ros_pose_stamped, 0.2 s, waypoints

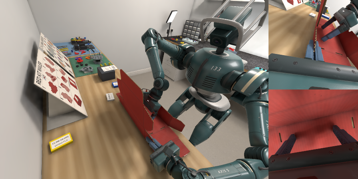R 511 -18 19, 48 0 -88, -2 -100 -1, 110. L 561 125 40, 3 -97 -23, -99 -5 9, 2. Base. Camera 798 346 535, -43 -68 -59, -86 50 5
right_pose: {position: {x: 0.5106, y: -0.0184, z: 0.0190}, orientation: {x: -0.969, y: 0.009, z: -0.249, w: 0.002}}
right_gripper: {position: 0.1096}
left_pose: {position: {x: 0.5611, y: 0.1246, z: 0.0404}, orientation: {x: 0.586, y: -0.520, z: 0.425, w: 0.453}}
left_gripper: {position: 0.0022}
base: {forward: 0.0000, left: 0.0000, turn_left: 0.000}

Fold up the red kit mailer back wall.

right_pose: {position: {x: 0.5115, y: -0.0179, z: 0.0062}, orientation: {x: -0.970, y: 0.004, z: -0.243, w: 0.000}}
right_gripper: {position: 0.1100}
left_pose: {position: {x: 0.5556, y: 0.1179, z: 0.0436}, orientation: {x: 0.548, y: -0.570, z: 0.420, w: 0.445}}
left_gripper: {position: 0.0142}
base: {forward: 0.0000, left: -0.0001, turn_left: 0.000}
